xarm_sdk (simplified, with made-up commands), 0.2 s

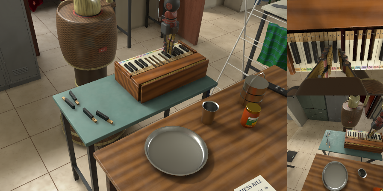R 523 249 145, 1 1 -100, -1 -100 -1, 17. Base. Camera 1565 -721 975, -61 47 -64, 59 81 4
arm.set_servo_cartesian([522.9, 248.8, 145.3, -179.7, -0.6, -0.7])
arm.set_gripper_position(106)
base.move(0.0, 0.0, 0.0)

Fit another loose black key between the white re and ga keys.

arm.set_servo_cartesian([528.3, 223.0, 158.9, -179.8, -0.5, 0.3])
arm.set_gripper_position(126)
base.move(0.1, 0.1, 0.0)
